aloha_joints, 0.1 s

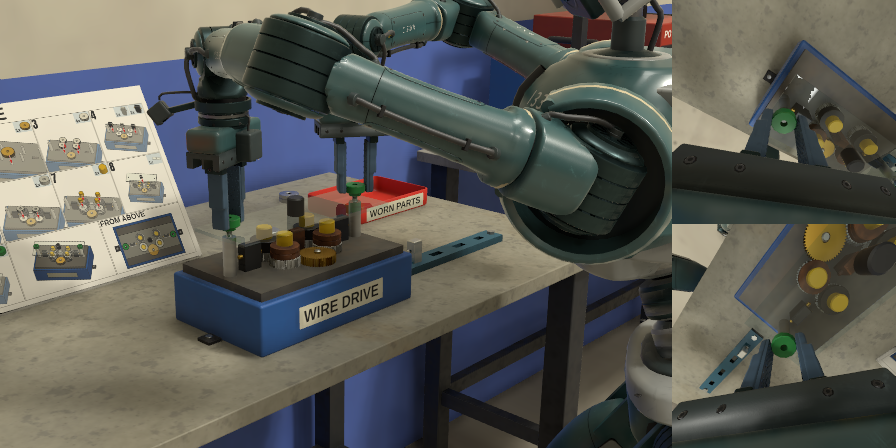R joints 113 34 -99 111 -71 87 -45, 393 -98 161, 0 0 -100, 86 50 0, 29. L joints 115 26 -109 86 113 -85 50, 497 114 162, -1 0 -100, -9 -100 0, 29. Torso joints 321. Base. Camera -4 1191 514, 30 -91 -29, -95 -31 0
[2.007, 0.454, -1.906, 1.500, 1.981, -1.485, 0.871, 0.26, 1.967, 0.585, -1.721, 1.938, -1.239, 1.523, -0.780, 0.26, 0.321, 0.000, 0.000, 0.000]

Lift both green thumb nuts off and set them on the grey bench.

[2.051, 0.438, -1.966, 1.503, 2.019, -1.447, 1.373, 0.16, 1.932, 0.589, -1.675, 1.936, -1.257, 1.556, -1.280, 0.16, 0.320, 0.000, 0.000, 0.000]
